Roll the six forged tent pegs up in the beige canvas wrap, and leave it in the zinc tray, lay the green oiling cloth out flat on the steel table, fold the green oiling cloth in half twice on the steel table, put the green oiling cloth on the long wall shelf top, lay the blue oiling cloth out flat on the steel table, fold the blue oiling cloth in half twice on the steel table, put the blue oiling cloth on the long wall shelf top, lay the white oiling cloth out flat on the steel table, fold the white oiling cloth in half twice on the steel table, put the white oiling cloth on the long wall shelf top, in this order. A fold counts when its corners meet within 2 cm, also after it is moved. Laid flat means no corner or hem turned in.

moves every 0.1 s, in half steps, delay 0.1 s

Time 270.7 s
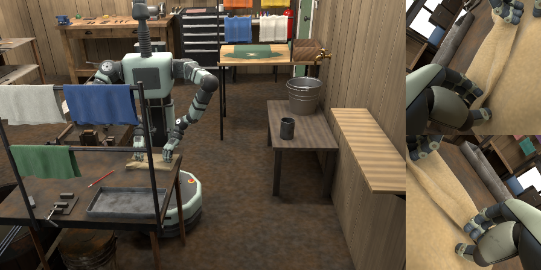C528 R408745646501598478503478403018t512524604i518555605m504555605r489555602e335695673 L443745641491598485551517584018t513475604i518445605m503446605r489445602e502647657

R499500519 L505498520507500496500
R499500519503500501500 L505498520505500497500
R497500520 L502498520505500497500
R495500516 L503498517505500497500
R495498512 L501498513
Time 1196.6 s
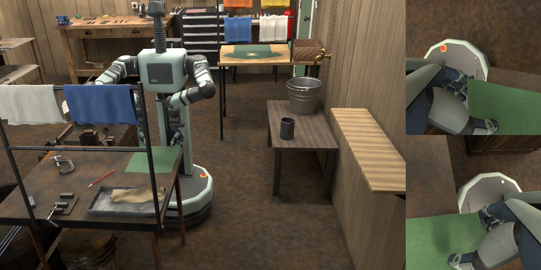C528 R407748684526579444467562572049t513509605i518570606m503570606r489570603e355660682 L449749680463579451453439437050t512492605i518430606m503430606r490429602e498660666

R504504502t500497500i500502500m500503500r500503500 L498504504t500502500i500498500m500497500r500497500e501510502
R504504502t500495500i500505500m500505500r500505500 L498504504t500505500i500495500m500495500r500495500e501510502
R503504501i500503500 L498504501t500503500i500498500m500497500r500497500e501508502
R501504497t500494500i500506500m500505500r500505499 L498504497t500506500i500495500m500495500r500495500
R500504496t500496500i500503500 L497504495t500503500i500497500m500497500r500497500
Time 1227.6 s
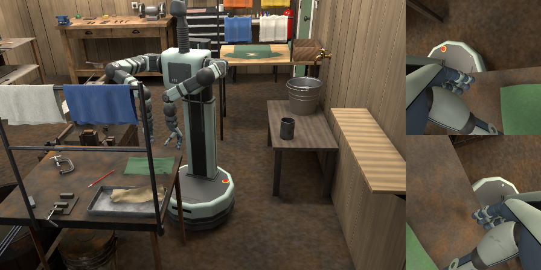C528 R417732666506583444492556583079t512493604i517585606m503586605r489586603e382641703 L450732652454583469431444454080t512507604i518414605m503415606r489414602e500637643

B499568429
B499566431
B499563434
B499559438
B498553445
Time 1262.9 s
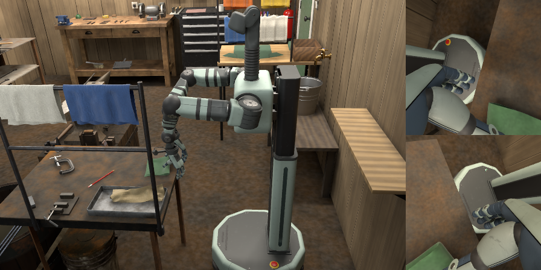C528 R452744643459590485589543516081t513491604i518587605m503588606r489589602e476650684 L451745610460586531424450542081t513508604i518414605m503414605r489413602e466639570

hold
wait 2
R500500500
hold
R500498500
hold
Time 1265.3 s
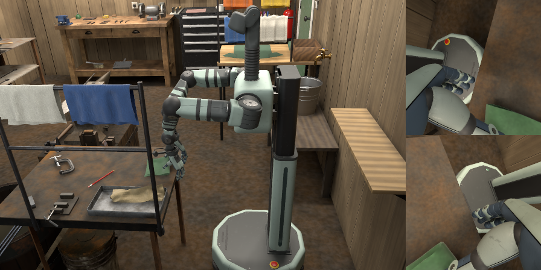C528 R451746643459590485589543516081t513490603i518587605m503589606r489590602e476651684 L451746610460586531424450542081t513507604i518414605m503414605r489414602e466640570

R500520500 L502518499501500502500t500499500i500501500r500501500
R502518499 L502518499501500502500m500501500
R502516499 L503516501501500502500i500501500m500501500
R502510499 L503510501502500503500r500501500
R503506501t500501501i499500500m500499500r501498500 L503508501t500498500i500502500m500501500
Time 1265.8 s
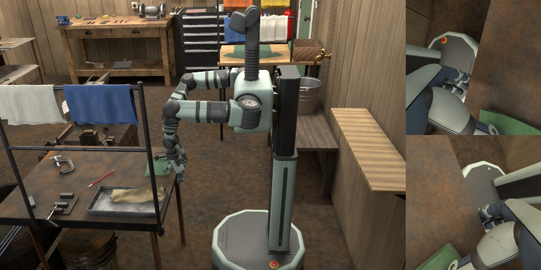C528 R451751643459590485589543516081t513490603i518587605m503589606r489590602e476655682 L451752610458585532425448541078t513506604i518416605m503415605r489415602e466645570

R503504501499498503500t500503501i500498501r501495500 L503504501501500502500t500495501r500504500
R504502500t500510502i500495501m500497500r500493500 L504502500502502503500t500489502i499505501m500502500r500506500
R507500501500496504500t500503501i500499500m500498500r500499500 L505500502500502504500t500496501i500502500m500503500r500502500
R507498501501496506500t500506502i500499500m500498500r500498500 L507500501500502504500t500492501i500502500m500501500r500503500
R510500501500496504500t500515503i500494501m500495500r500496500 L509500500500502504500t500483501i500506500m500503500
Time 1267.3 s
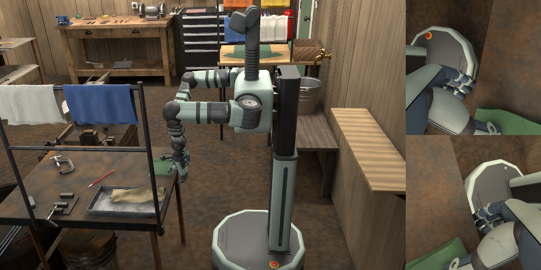C528 R455752642446582479579557524066t513499605i518578605m503578605r490576602e477654688 L454752611448577538435436541061t513498604i518426606m504425605r490427602e466644567

R509500500498496513500t500503500i500496500m500495500r500496500 L507500501505502509500t500497500i500501500m500503500r500502500
R509500500498496513500t500503500i500496500m500496500 L509500500505502509500i500502500m500505500r500502500
R509500500496494514500t500504500i500496500m500495500r500496500 L510500501505502509500t500501500i500502500m500505500r500504500
R509500500496494514500i500496500 L507500501505502509500m500504500r500503500
R511502499496496514500t500504500i500496500m500496500r500496500 L507500501504502511500i500503500m500504500r500503500
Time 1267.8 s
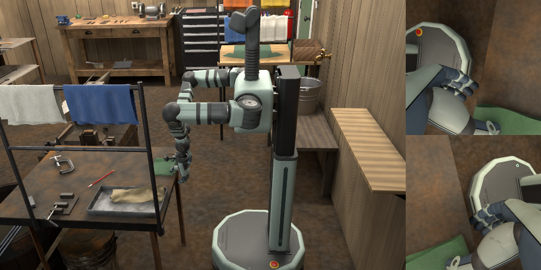C528 R457752642438574474569567526053t513505605i518570605m504570605r490570602e478654692 L456752611442570543442428539053t513495604i518429606m504431605r490431602e466645565

R511500499494496515500 L507500501507502512500i500503500r500502500
R509500500492496518500t500503500i500497500m500496500r500497500e509516525 L507500501507502512500i500504500m500503500r500503500
R509502500493496520500t500504500 L507500501508502514500i500504500
R509502500493496520500i500497500m500497500r500497500 L508500502508502514500t500492500i500503499m500502499r500505500
R508500498492496518500t500504500 L507500501507502512500t500499500i500503500m500502500r500501500
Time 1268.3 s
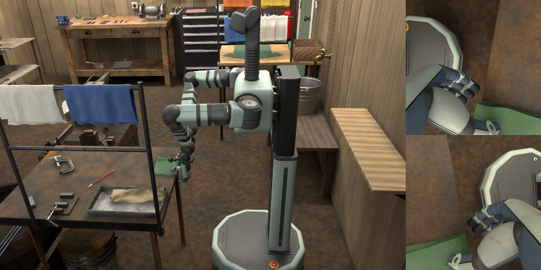C528 R459752642428562468557579524044t513509605i518565605m504565605r490566602e480658697 L457752612436560548451420535048t513495605i517435606m504435605r490435602e466647563

R508502498494496515500t500504500i500498500 L504500500506502510500t500497500i500502500r500501500
R505500497497496511500t500505500m500499500 L504500500504502507500t500495500
R503500498497498506500i500497500m500498500r500497500 L504498500503502505500t500495500
Rt500512498i500492499m500495499r500494500 L502498499t500495500
Rt500502500i500499500m500499500r500499500 Li500503500m500501500r500502500
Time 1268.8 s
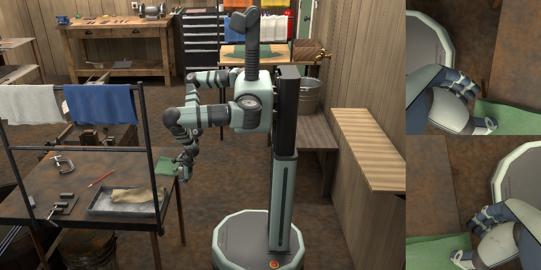C528 R459752641423553464548585522036t513514605i518563605m504563605r490563602e481659699 L458752612432553551458415532039t513489605i517437606m504437605r490437602e466649561

Rt500501500i500503500m500502500r500502500 Lt501489498i500508498m500504499r500505500
R503500501 Lt500497500i500499500m499500500r500499500
Lt500497500i500497500m500499500r500498500
hold
Rt500502499
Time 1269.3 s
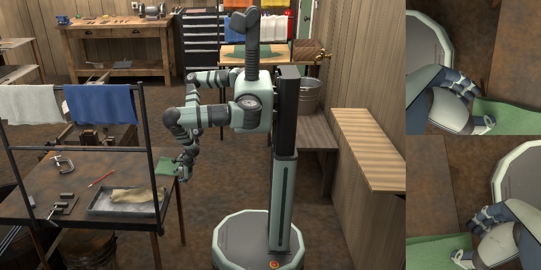C528 R460752641423553464548585522036t513514605i518563605m504563605r490563602e481659700 L457752612432553551458415532036t512486605i517438605m504437605r490437602e466649561

L503500501
R504498500501500502500 L504500500t500496500
R506498499t500502500 L507500501
R509500500t500502500 L509500500t500495500
L509500500
R506498499 L506500499t500495499
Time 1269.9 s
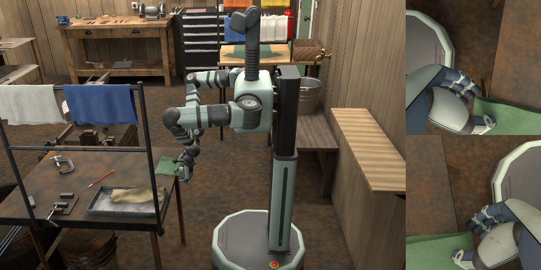C528 R460752641423552464547585522035t512515604i518563605m504563605r490563602e481660699 L458752612432553551458415532036t512486605i517438605m504437605r490437602e466649561

R506498499 L506500499t500495499
Rt501502500 Lt500494499
R504500500 L504500500
Lt501495499
Lt501495499
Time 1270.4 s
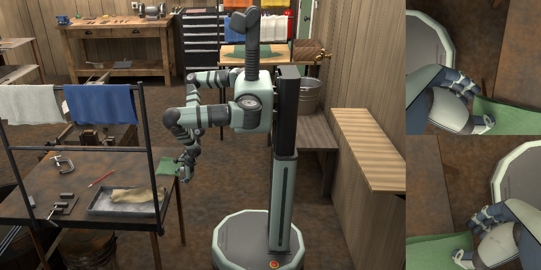C528 R462752641423552464547585522035t513516604i518563605m504563605r490563602e481660699 L460752612432553551458415532035t512484604i517438605m504437605r490437602e466649562

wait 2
R500498500 L499498498500498500500
R497496499501500497500i500501500r500501500 L497498499t502497500i500499500m500499500r500499500
R496492500501502497500 L494494501499498498500
R495490498501504497500t500500501i500501500m500501500r500502500 L493490504498498497500t502499500i500498500m500498500r500498500
R492488498502504496500t500498500i500501500 L491488505498496497500
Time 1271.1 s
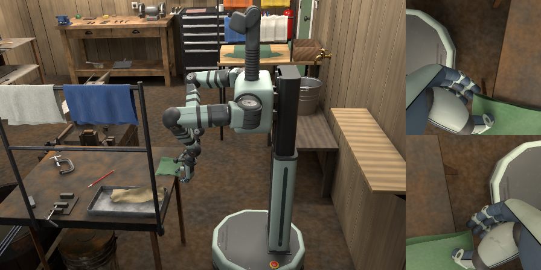C528 R461751641423554465549584522034t513517604i518564605m504563605r490564602e481658699 L459751612432554550457416532034t513482604i517437605m504436605r490436602e466648562

R492488498502504496500r499500500 L494488506496494498500t500501500m499500500r500500499
R495486496502504496500r500499500 L497486506496494498500t499503500m500501500r500501500
R497484495502506495500t500501500i500499500m500499500 L498484508497494495500t499502500i500501500
R496484493502506495500t500501500 L498484508497494495500
R498486492504506495500i500498500r500498500 L499486507498496497500t500499500m500502500r500502500
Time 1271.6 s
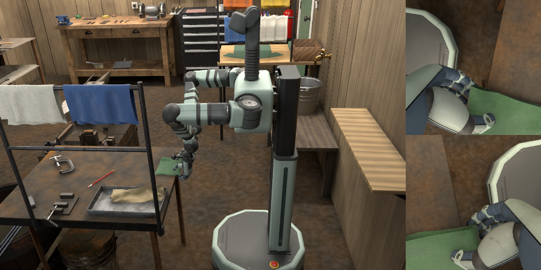C528 R459748640424557469553582521037t513515604i518564605m504564605r490564602e479656696 L457748614432557546453418532036t513484604i518436605m503436605r490436602e466645564

R499490494502504496500t500503500 L498488505498496497500t500498500i500501500m500501500
R500492496502504496500t500510498i500495499m500498499r500496500 L499492503498496497500t500491499i500505499m500502499r500504500
R501496497502504496500t500502500i500497500m500497500 L502496503498496497500t500498500i500503500m500503500r500503500
R502498496501502497500t500503500i500498500m500499500r500496500 Lt500498500m500501500r500504500
Rt501510498i500494499m500497500r500496500 L503498501499500498500t501491498i500505499m500504499r500504500
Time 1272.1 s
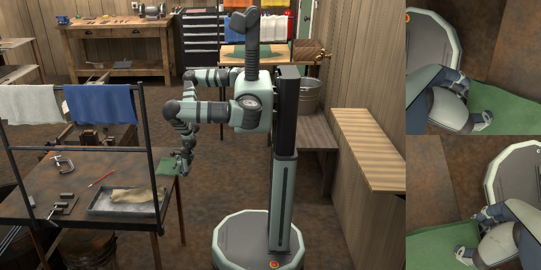C528 R458746639425561473557579521027t513521604i518560605m504562605r490560602e478654693 L457746615432561542448420532027t513479604i517440605m504439605r490440602e466643567

R504498500501502497500t500500501i500498500m500498500 L504498500498500497500t500500501i500502500m500502500
Rt500501501i500497501m500496501r500497500 Lt499499501i500503501m500504501r500503500
R503498498501500497500t499500501i500498501m500496501r500497500 L504500500499498498500t499500501i500502501m500503501r500503500
Ri500496500m500495500r500497500 L504500500t500497500i500505500m500505500r500503500
R504498500t500504500i500495500m500494500r500496500 L504500500t500496499i500503499m500502499r500504500
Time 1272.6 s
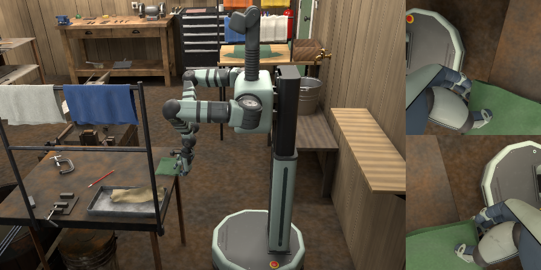C528 R459746639427563474559578521019t513524604i518555606m504557606r490555602e478654692 L458746615433563541446422532020t513476604i517444606m504444605r490445602e466643567

R504500500502502499500t500502500i500497500m500496500r500496500 L504500500497500499500t501488497i500508498m500504499r500505500
R504500500t501507498i500495499m500498499r500494500 L505500497t500499500i500503500m500502500r500502500
R504502500499500498500t500501500i500498500m500498500r500499500 L503500498499500498500t500499501i500502501m500504501r500503500
R505502502t500503500i500495500m500495500r500497500 L503502498i500502501m500504501r500504500
R504502502i500496500r500495500 L503502498t500498501i500504500m500505500r500505500
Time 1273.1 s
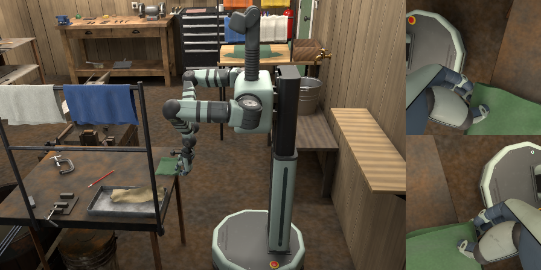C528 R460746639427564475560577521009t513529604i518550605m504551605r490550602e478654692 L458746615434564540445423533010t513471604i517449605m504449605r490450602e466643568

R504502502502500499500t500503501i500494500m500495500 L503502498t500496501i500506500m500506500r500506500
Rt500504500i500494500m500495500r500494500 L503500498t500495500i500505500m500506500r500506500
Rt500505500i500494499m500494500r500494500 Lt500493500i500506500m500506500r500506500
Rt500506499i500493498m500494499r500494499 Lt500492499i500507498m500506499r500506499
Rt500503499m500493499 Lt500495498i500507498m500507499
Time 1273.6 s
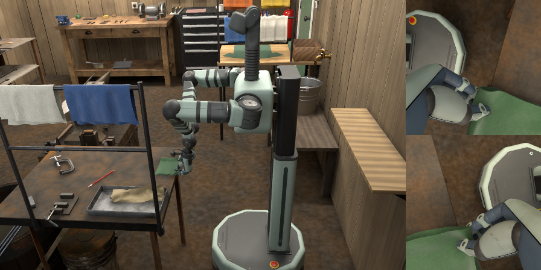C528 R460747639428564475561577521004t513529606i518545606m504546607r489543603e478654692 L459747614434564540445423533004t513471606i518454606m504456606r489457603e466643568

Rt501513496i499493497m500495497 L502500499t501484495i499507498m500504498
Rt501521493i498489496m500494496 Lt502473490i499512495m500506496
Rt500515496i499493498m500496497 Lt503463484i498517492m501508495
Lt504463483i498518492m501509495r501505498
Rt501515495i500492497
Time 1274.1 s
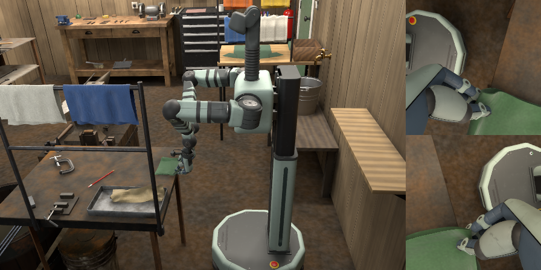C528 R460747639427564475561577521001t513529606i517543606m503543606r489539602e478654692 L459747614434564540445423533001t513471606i519457606m504457606r489459603e466643568

Rt501516495i499492497m501495498
Rt501518494i499491497m501494497 Lt504462483i498519491
Rt501519493 Li499519491m503510495
Rt501520493i499490496r500499500
Rt501521493m501493497
Rt501522492i499488495
R503496501t502523491i499487495m500493496 L500496500499500498500
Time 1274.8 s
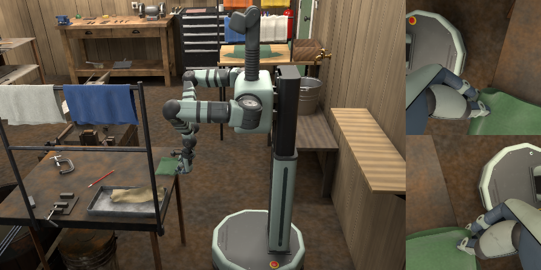C528 R460747639428564475561577521001t513530606i519544606m504543607r489539602e478654692 L459747614434564540445423533001t513470607i517456606m501458606r488460603e466643568

R500490500t501521492i498488495m500493496 L500492500
R496482500500498500500t500518494i495491496m500494497 L497482499
R494472501501498497500t500520494i495491497 L496470500499502498500
R494460501501498497500t501520493i497490496m501493497 L492460502499504498500
R492452502501496497500 L491452500498504497500
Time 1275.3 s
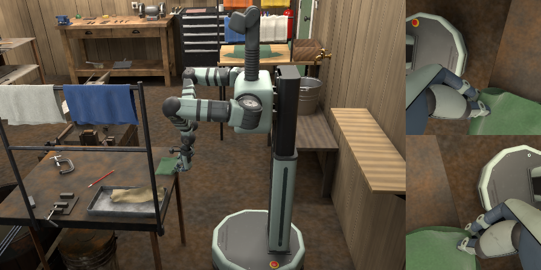C528 R459741639429565474561576522001t512530606i518544606m503543607r489539602e478649693 L457741614436565540445424535001t513470607i517456606m501458606r488460603e467638567

R491448500502496496500 L491448500
R491448500502496496500 L491448500498504497500
R491448500501496497500 L491448500
R491448500501496497500 L491446500499504498500
R492446502501494497500e508470509 L491446500498504497500
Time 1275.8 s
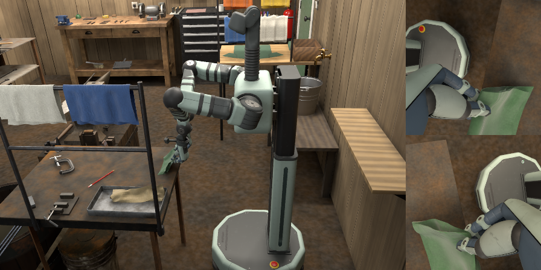C528 R456727640432568473563574525001t512530606i518543606m503543607r489539602e479639694 L455728615439568541444426538001t513470607i517456606m501458606r488461603e469627564

R494446501501494497500 L493446499498506497500
R494448501501496497500 L493448499
R494448501501496497500 L494448501499504498500
R495446498 L496448500
R496448500502498499500 L496448500499502498500
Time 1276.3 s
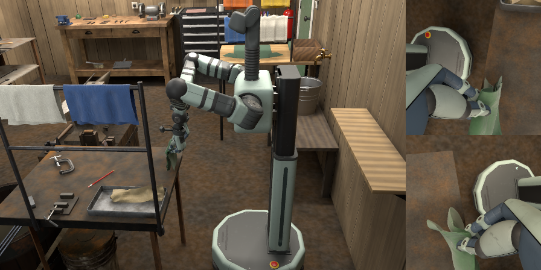C528 R454713640435570470563572529001t512530606i518543606m503543607r489539602e482630697 L453714615442569543444428541001t513470607i517456606m501458606r488461603e474616560

R497452499 L497452499
R498458501502500499500 L497458499497502499500
R500468500 L498468501
R500478500500498500500 L500478500
R500488500 L502488499
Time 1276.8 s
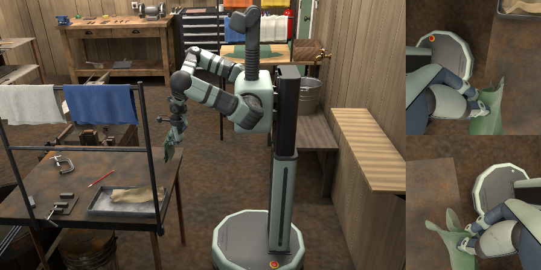C528 R453704640436570470564571530001t512530606i518543606m503543607r489539602e484623697 L452704615443571542444429543001t513470607i517456606m501458606r488461603e477610559

R500496500500500500500
hold
hold
hold
R503498501
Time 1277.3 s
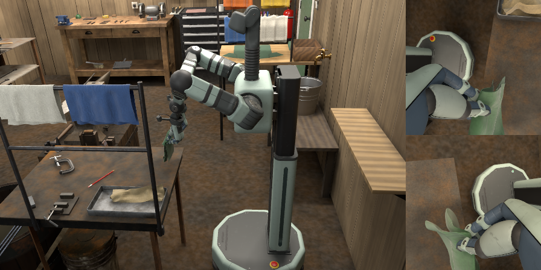C528 R453703640436571470564571530001t512530606i518543606m503543607r489539602e484623697 L452704615443571542444429543001t513470607i517456606m501458606r488461603e478610559

R503492501 L503494501
R503482501e498490501 L503484501e496490498
R503470501e497478499 L502470499e496476498
R502458499e497464499 L502458499e499462498
R502448499e502454499 L502448499e503454498
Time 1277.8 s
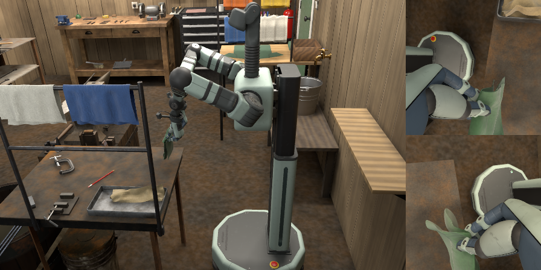C528 R453697640436571470564571530001t512530606i518543606m503543607r489539602e484618697 L452698615443571542444429543001t513470607i517456606m501458606r488461603e478605558

R502448499e502454499 L503446501e503454498
R504454500e500460500 L503454501e500460500
R503458501e500462500 L502458499e497462499
R502458499e499460498 L502460499e497462499
R502462499e497462499 L502462499e498462501
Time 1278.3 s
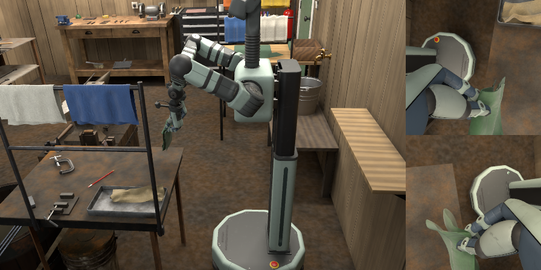C528 R453685640436571470564571530001t512530606i518543606m503543607r489539602e485606697 L452685615443570543444429543001t513470607i517456606m501458606r488461603e478593558

R502462499e497462499 L502462499e498462501
R503460501e497462499 L502460499e498462501
R503456501e500460500 L503456501e498460501
R503456501e500460500 L503456501e500460500
R503458501e499462498 L502458499e500462500
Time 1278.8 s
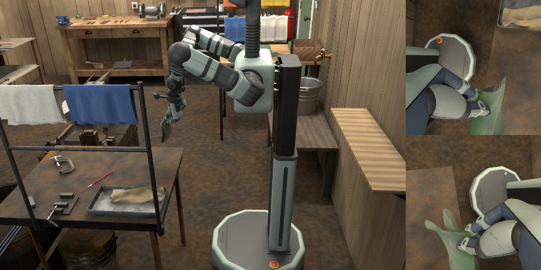C528 R453675640436571470564571530001t512530606i518543606m503543607r489539602e485597697 L452675615443570542444429543001t513470607i517456606m501458606r488461603e478584558

R502462499e497464499 L502462499e497464499
R502464499e497464499 L502462499e496464500
R503470501e496468498 L502470499e495468503
R503480501e497480499 L503482501e495478503
hold
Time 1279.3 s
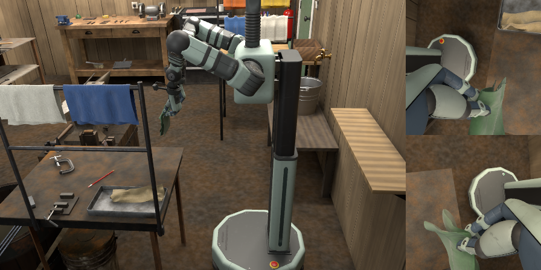C528 R453666640436571470564571530001t512530606i518543606m503543607r489539602e484586697 L452666615443571542444429543001t513470607i517456606m501458606r488461603e477573559

hold
hold
hold
L503496498
hold
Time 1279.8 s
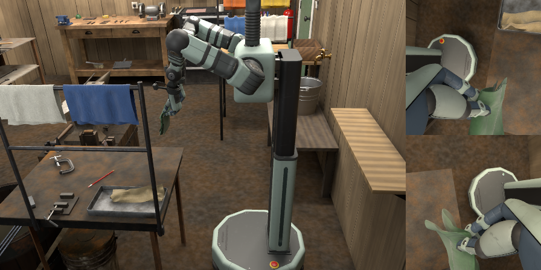C528 R453666640436571470564571530001t512530606i518543606m503543607r489539602e484586697 L452666615443571542444429543001t513470607i517456606m501458606r488461603e477573559

hold
hold
hold
hold
B500500499
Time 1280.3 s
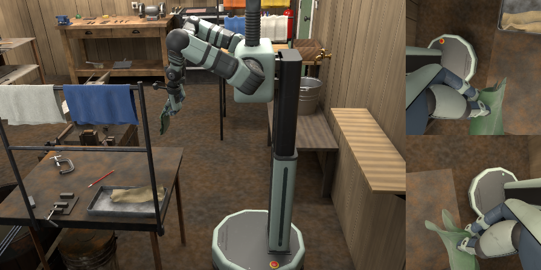C528 R453666640436571470564571530001t512530606i518543606m503543607r489539602e484586697 L452666615443571542444429543001t513470607i517456606m501458606r488461603e477573558

B500500497
B500500493
B500500489
B500500485
B500500482
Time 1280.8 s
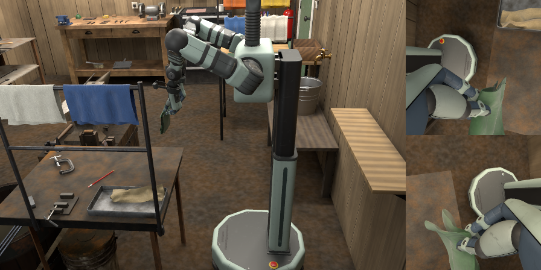C528 R454666643435571472565571528001t512530606i518543606m503543607r489539602e487586699 L452666618445571544445429544001t513470607i517456606m501458606r488461603e476573561

B500500478
B500500474
B500500470
B500500467
B500500464
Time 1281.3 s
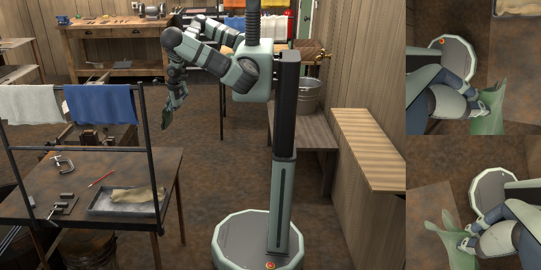C528 R456666653433571478567571522001t512530606i518543606m503543607r489539602e493586705 L452666628449571549449429549001t513470607i517456606m501458606r488461603e472573568

B500500460
B500500457
B500500454
B500500450
B500500446
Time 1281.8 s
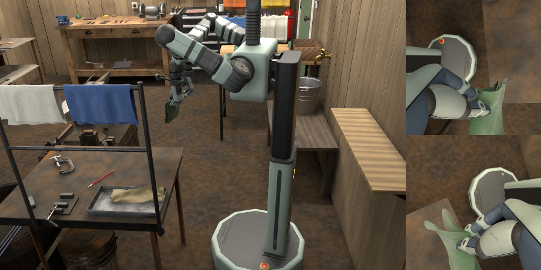C528 R463666669430571489570571511001t512530606i518543606m503543607r489539602e507586714 L455666645457571556458429556001t513470607i517456606m501458606r488461603e465573582

B500500444
B500500442
B500500439
B500500435
B500500433
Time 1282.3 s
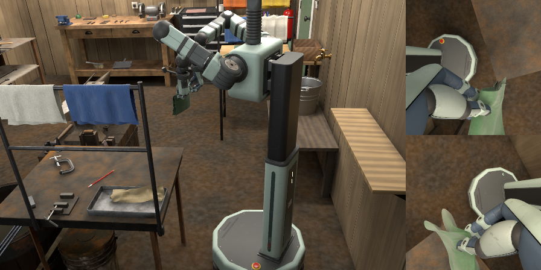C528 R477666689429571504570571496001t512530606i518543606m503543607r489539602e529586724 L463666668470571564471429564001t513470607i517456606m501458606r489461603e460573603

B500500431
B500500429
B500500426
B500500424
B500500423
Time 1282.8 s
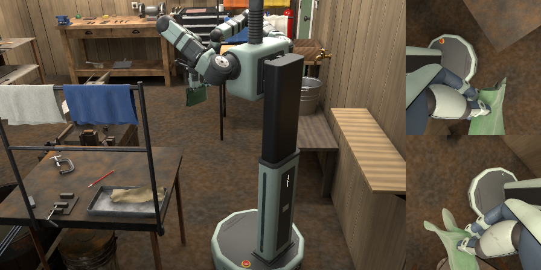C528 R501666711434571525566571475001t512530606i518543606m503543607r489539602e564586729 L482666694490571570491429570000t514470607i517455606m501458606r489461603e460573636

B500500421
B500500419
B500500417
Lr502504498 B500500416
B500500414
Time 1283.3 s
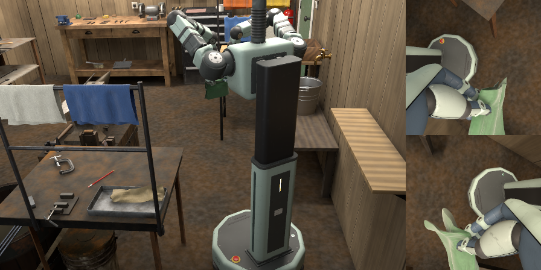C528 R529666724443571542557571459001t512530606i518543606m503543607r489539602e591586725 L506666713510571570510429570000t514470607i517455606m501458606r489461603e468573660

B500500413
B500500412
B500500412
B500500412
B500500411
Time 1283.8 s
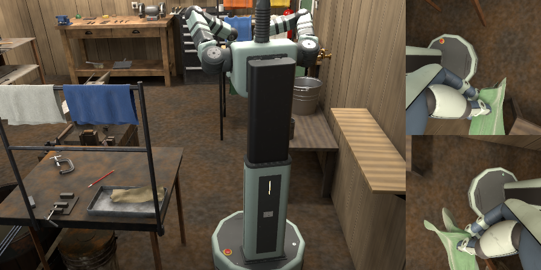C528 R565666729459571558541571442001t512530606i518543606m503543607r489539602e623586710 L540666726532571563532429563000t514470607i517455606m501458606r490461602e486573688

B500500410
B500500410
B500500411
B500500411
B500500411
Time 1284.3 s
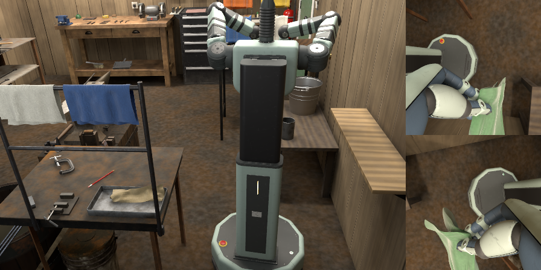C528 R605666721483571569517571432001t511530606i518543606m503543607r489539602e655586679 L580666727553571548553429547000t515470607i517455606m501458606r490462602e520573712

B500500412
B500500412
B500500413
B500500414
B500500416
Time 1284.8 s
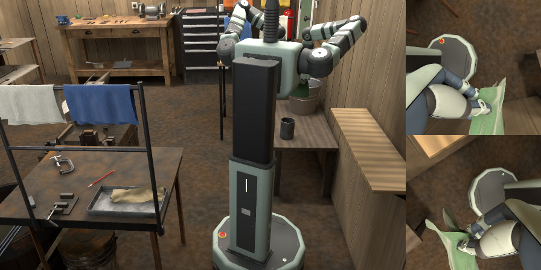C528 R635666701506571571494571430001t511530606i518543606m503543607r489539602e669586646 L614666715565571528565429528000t515469607i517455606m501459606r490462602e552573721

B500500417
B500500419
B500500420
B500500421
B500500424
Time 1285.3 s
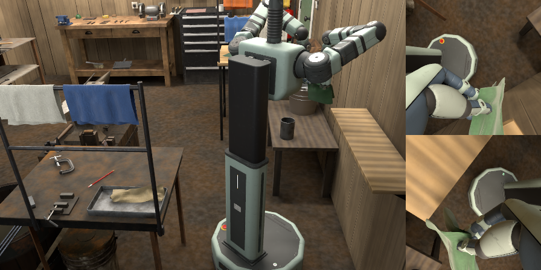C528 R655666678525571566475571434001t511530606i518542606m503543607r489539602e673586619 L639666697570571509570429509000t515469607i517455606m501459606r490462602e578573720

B500500426
B500500428
B500500430
B500500433
B500500436
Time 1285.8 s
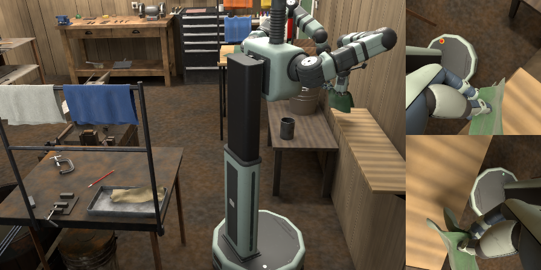C528 R669666648543570556457571444001t511530606i518542606m503543607r489539602e668586583 L659666671570571489570429488000t516469607i517455606m501459606r490462602e610573710

B500500438
B500500440
B500500443
B500500447
B500500450
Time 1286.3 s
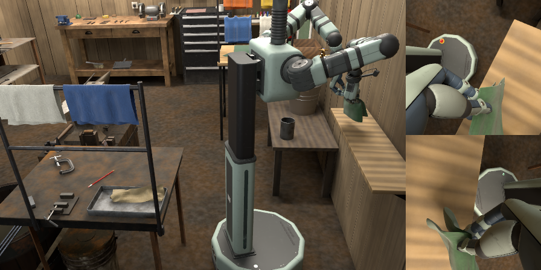C528 R673666626554570547447571454001t511529606i518542606m503543607r489539602e660586565 L667666651566571475566429475000t516469607i517455606m501459606r490462602e625573699

B500500453
Rt503523492i499488495m501492496 B500500456
Rt504526490i498487494m501491495 B500500460
Rt504529488i497485493m501490494 B500500463
Rt504532486m501489494 B500500467
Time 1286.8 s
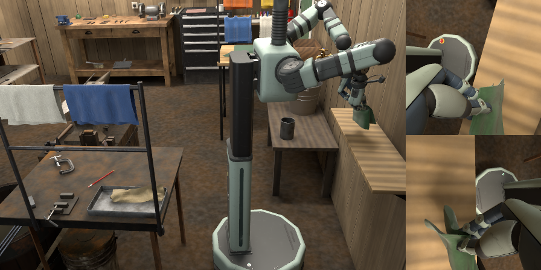C528 R673666607561570536440571464000t511530606i521541605m504544607r489539602e647586547 L672666632561571463560429463000t516469607i517455606m501459606r490462602e640573685

Rt505534484i494484492m500488493 B500500470
Rt506535483i498482491 B500500474
Ri498482491 B500500477
B500500481
B500500485
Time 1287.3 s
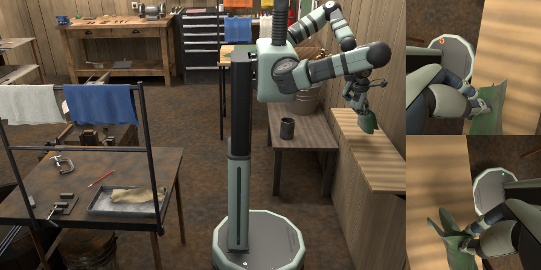C528 R671666597564570531437571469000t510530606i518541605m508544607r489539602e641586540 L672666622557571458557429458000t516469607i517454606m501459606r490462602e645573679

B500500489
B500500492
hold
hold
hold
